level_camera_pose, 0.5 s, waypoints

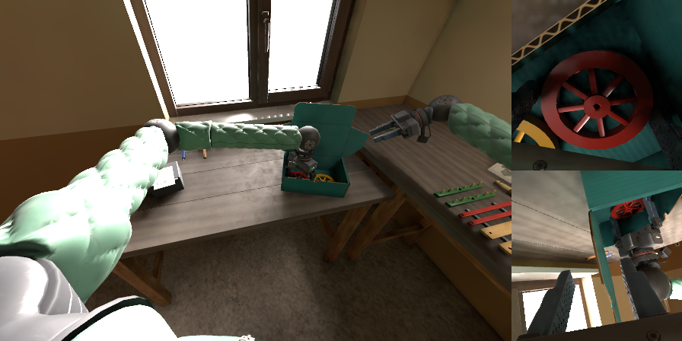R 464 401 634, -81 57 11, -16 -4 -99, 46. L 184 587 583, -1 100 0, -58 -1 81, 110. Base. Head 17 42. Camera 603, 0 68 74, 100 0 0
R616600409419557511484496401046 L546647396499600500442499581110 B500500500 E500500

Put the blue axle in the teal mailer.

L546637396500600500442499581110
